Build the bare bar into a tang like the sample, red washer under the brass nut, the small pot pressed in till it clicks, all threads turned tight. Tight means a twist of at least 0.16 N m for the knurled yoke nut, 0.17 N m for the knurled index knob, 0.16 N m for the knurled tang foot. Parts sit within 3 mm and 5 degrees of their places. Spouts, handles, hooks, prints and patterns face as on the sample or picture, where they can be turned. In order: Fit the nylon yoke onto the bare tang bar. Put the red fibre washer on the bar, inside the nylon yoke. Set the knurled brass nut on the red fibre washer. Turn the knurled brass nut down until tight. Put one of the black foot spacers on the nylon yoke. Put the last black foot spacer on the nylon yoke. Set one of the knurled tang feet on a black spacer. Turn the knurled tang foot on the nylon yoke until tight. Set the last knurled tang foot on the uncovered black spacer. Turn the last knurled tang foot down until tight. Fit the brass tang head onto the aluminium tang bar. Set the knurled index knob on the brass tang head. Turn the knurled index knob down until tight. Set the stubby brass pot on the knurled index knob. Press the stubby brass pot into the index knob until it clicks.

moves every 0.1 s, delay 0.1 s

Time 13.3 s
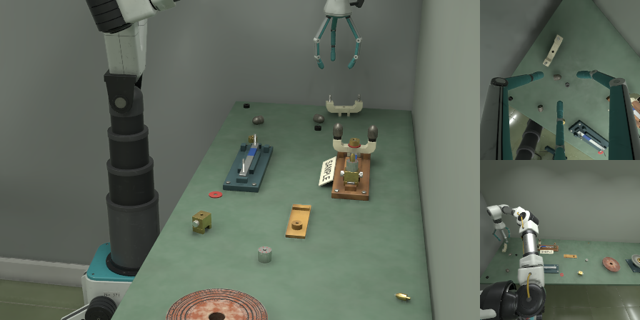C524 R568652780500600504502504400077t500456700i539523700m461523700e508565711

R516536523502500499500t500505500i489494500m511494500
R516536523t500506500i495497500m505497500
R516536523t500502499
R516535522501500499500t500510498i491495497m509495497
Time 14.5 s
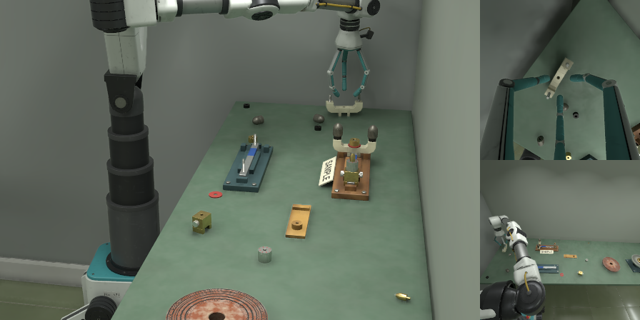C524 R579678794501600507503507400049t500469700i527516700m473516700e509593733

hold
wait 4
R498498499
hold
hold
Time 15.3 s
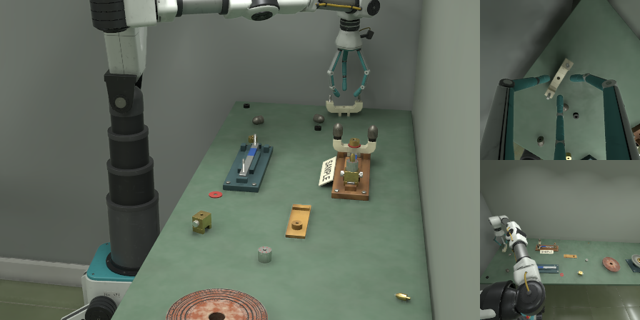C524 R579678794501600507503507400049t500469700i527516700m473516700e509593733

R498499500
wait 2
R497503501
R496507502
R495514503
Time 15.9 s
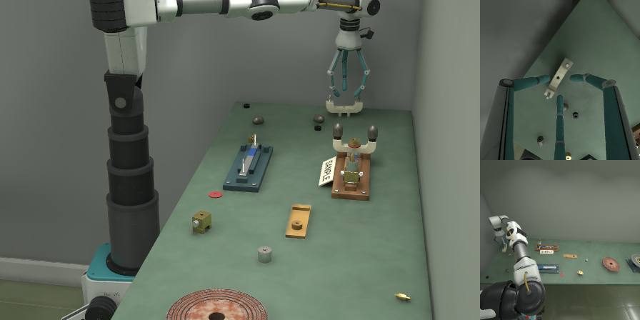C524 R579678794501600507503507400049t500469700i527516700m473516700e509593732

R495518503
R495521503
R497522501
R498521501
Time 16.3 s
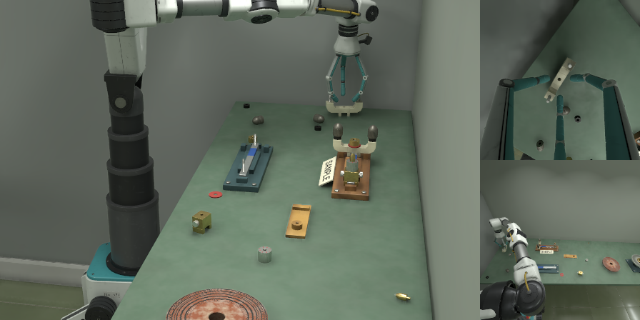C524 R578683794501600507503507400049t500469700i527516700m473516700e509595733

R498520500
R498517501
R498513500
R498508500
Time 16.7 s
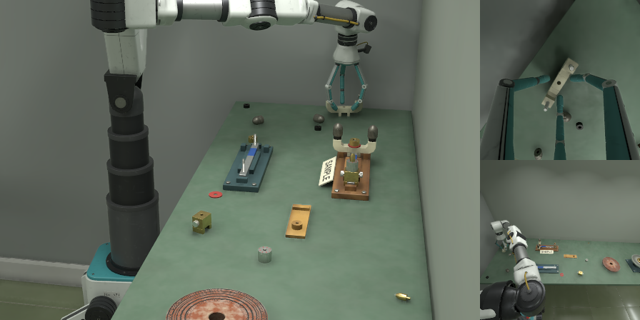C524 R578690795501600507503507400049t500469700i527516700m473516700e508600734

hold
hold
Rt500503500i497498500m503498500
Rt500508500i492496500m508496500
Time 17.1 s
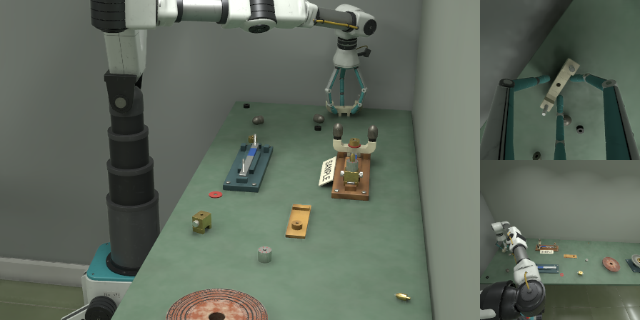C524 R578692795501600507503507400049t500469700i527516700m473516700e508602735

Rt500501500i498499500m502499500
Rt500506499i492495498m508495498
Rt500512497i485491495m515491495
Rt500519495i478487493m522487493
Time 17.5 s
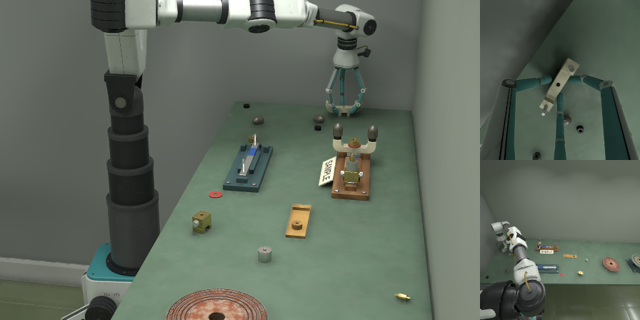C524 R578692794501600507503507400038t500474699i521513699m479513699e508602735

Ri483490494m516490494
Rt500517495i486490494m516489494
Rt500517495i488489495m512489495
hold
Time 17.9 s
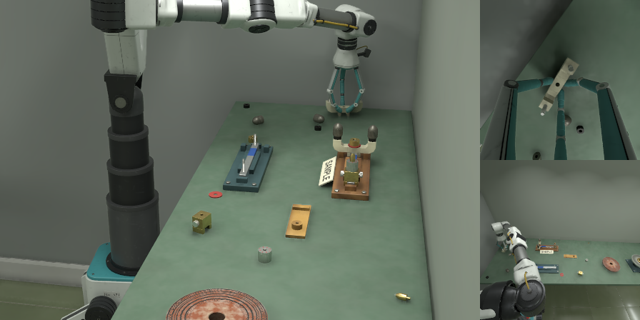C524 R578692794501600507503507400021t500479698i511509697m489509697e508602735

Ri487489494m513489494
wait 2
R498494500
R497489499
R492479493
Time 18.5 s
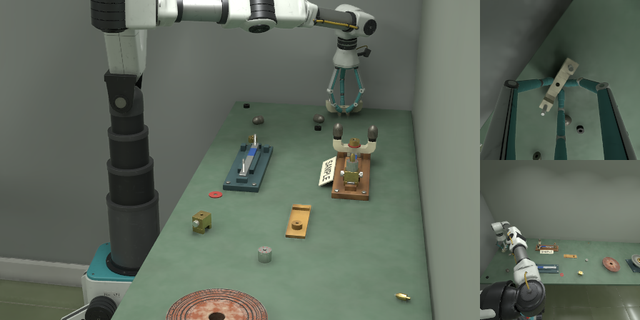C524 R578692795501600507503507400021t500479698i511509697m489509697e508602735

R486472486
R476469474500501499500
R468471465500502500500
R461476458500503500500
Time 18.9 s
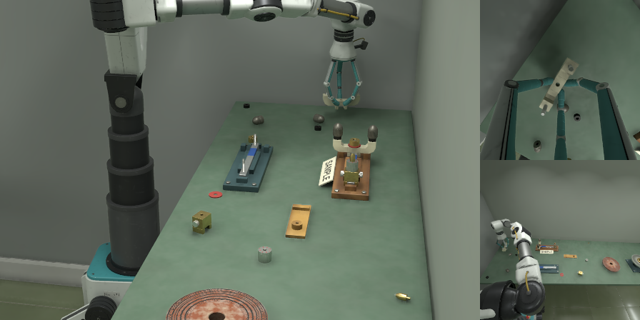C524 R574684789502600506502506400021t500479698i511509697m489509697e511592725

R458482454500503501500
R456487453500503501500
R456490452500503501500
R456492453500503501500
